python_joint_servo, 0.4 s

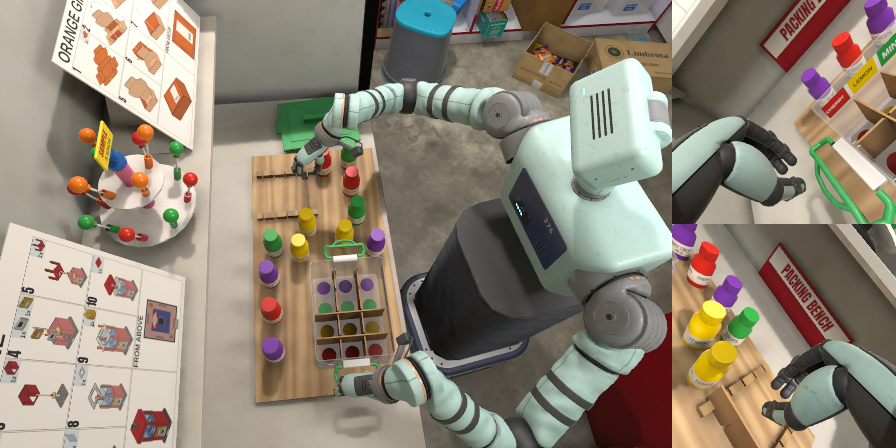R joints 36 54 -6 113 85 -108 60, 520 -307 180, 0 2 -100, 99 12 0, 14, tips 13 26 104, 18 53 106, 3 53 105. L joints 45 38 -14 110 76 -117 68, 545 210 164, -1 0 -100, -99 15 1, 14, tips 12 -26 105, 18 -52 105, 3 -53 105. Torso joints 237. Base. Camera 617 286 1109, -12 -42 -90, -97 25 1
right.servo_j([0.626, 0.948, -0.104, 1.972, 1.486, -1.877, 1.056])
right.gripper.move(0.014)
right.move_thumb(0.013, 0.026, 0.104)
right.move_index(0.018, 0.053, 0.106)
right.move_middle(0.003, 0.053, 0.105)
left.servo_j([0.779, 0.659, -0.247, 1.917, 1.322, -2.051, 1.181])
left.gripper.move(0.014)
left.move_thumb(0.012, -0.026, 0.105)
left.move_index(0.018, -0.052, 0.105)
left.move_middle(0.003, -0.053, 0.105)
torso.move(0.237)
base.move(0.000, 0.000, 0.000)

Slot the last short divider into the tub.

right.servo_j([0.486, 0.887, -0.125, 1.925, 1.195, -1.790, 1.164])
right.gripper.move(0.015)
right.move_thumb(0.013, 0.026, 0.105)
left.servo_j([0.780, 0.660, -0.247, 1.917, 1.324, -2.052, 1.182])
left.move_thumb(0.013, -0.026, 0.105)
